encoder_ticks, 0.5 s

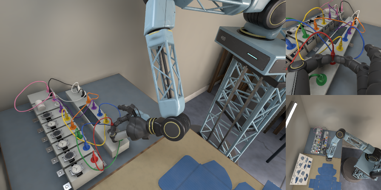R joints -2 80 38 105 51 -92 66, 729 181 66, 72 -51 -47, -57 -82 0, 3, tips 0 -16 159, 30 94 176, 0 11 162, -30 95 176. Torso joints 692. Base. Camera 756 662 612, -22 -76 -61, -97 21 9
2031,2961,2482,3248,2627,1003,2803,3,0,-16,159,30,94,176,0,11,162,-30,95,176,692,0,0,2048

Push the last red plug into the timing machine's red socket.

2006,2970,2463,3243,2617,956,2828,0,0,4,145,30,93,177,0,-20,138,-30,92,177,692,0,0,2048
